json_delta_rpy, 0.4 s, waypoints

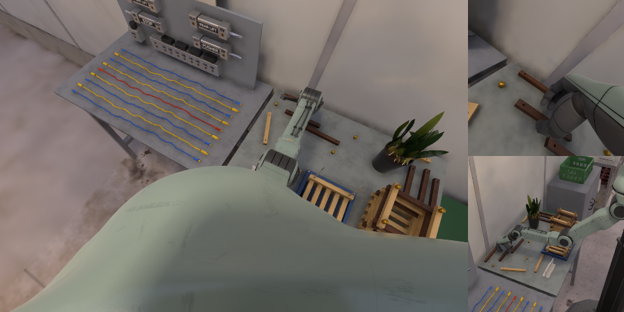R 658 -445 42, 0 0 -100, 75 -66 0, 35, tips 20 29 148, 31 84 150, 8 84 150, -14 48 80. Base. Camera 91 -12 878, 43 -8 -90, -19 -98 0

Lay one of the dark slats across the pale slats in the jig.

{"arm": {"position": {"x": 0.0, "y": 0.0, "z": -22.0}, "rotation": {"roll": -0.1, "pitch": -0.1, "yaw": 0.0}, "grip": 0.32, "thumb": {"thumb_x": 0.2, "thumb_y": 0.1, "thumb_z": 0.0}, "index": {"index_x": -0.1, "index_y": -0.4, "index_z": 0.2}, "middle": {"middle_x": 0.0, "middle_y": 0.8, "middle_z": 0.2}, "ring": {"ring_x": 0.8, "ring_y": 0.0, "ring_z": 0.1}}, "base": {"forward": 0.8, "left": 0.0, "turn_left": 0.0}}
